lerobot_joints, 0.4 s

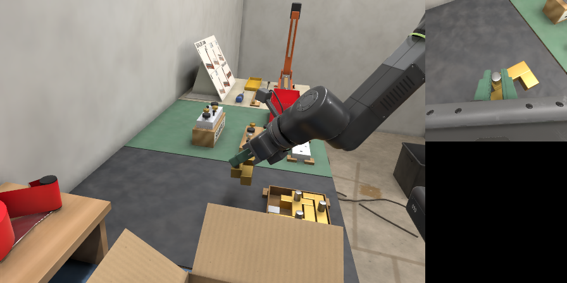R joints -19 39 103 -90 30 -59, 646 86 119, 65 -30 -70, -38 -92 3, 15. Torso joints 430. Base. Camera 584 705 450, 18 -89 -42, -97 -22 5
{"j1.pos": -19.1, "j2.pos": 39.5, "j3.pos": 103.5, "j4.pos": -89.9, "j5.pos": 29.6, "j6.pos": -59.5, "grip.pos": 14, "t1.pos": 430.0, "forward.pos": 0.0, "left.pos": 0.0, "turn_left.pos": 0.0}

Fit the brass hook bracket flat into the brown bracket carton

{"j1.pos": -23.4, "j2.pos": 35.6, "j3.pos": 118.0, "j4.pos": -106.2, "j5.pos": 34.6, "j6.pos": -35.5, "grip.pos": 0, "t1.pos": 430.0, "forward.pos": 0.0, "left.pos": 0.0, "turn_left.pos": 0.0}
